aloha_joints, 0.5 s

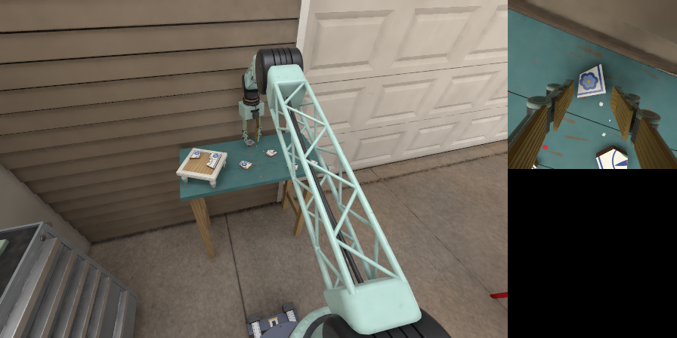R joints 4 69 51 0 60 -17, 1078 -66 46, 0 0 -100, 24 -97 0, 60. Torso joints 166. Camera 59 189 800, 70 -18 -69, -26 -97 0
[0.063, 1.206, 0.897, -0.002, 1.040, -0.301, 0.34, 0.166]

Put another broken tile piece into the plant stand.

[0.063, 1.221, 0.897, -0.001, 1.023, -0.302, 0.34, 0.166]
